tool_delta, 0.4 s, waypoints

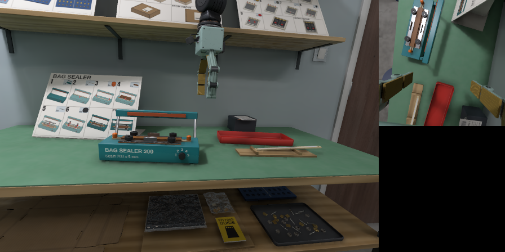R 66 44 720, 0 100 0, -13 0 99, 176. Base. Camera 237, 1 23 97, 100 -4 0

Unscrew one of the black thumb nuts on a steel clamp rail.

R522472504500500549460 B500500500
